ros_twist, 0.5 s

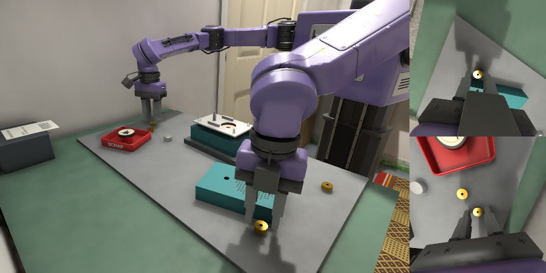R 622 -302 41, 0 0 -100, 57 -82 0, 31. L 624 239 44, -1 0 -100, 61 -80 0, 31. Base. Camera 866 448 325, -47 -78 -42, -86 51 2

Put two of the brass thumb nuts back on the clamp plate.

right_twist: {linear: {x: 0.000, y: 0.001, z: -0.021}, angular: {x: 0.00, y: 0.00, z: 0.00}}
right_gripper: {position: 0.031}
left_twist: {linear: {x: -0.001, y: 0.001, z: -0.027}, angular: {x: 0.00, y: 0.00, z: 0.00}}
left_gripper: {position: 0.031}
cmd_vel: {linear: {x: 0.000, y: 0.000}, angular: {z: 0.000}}
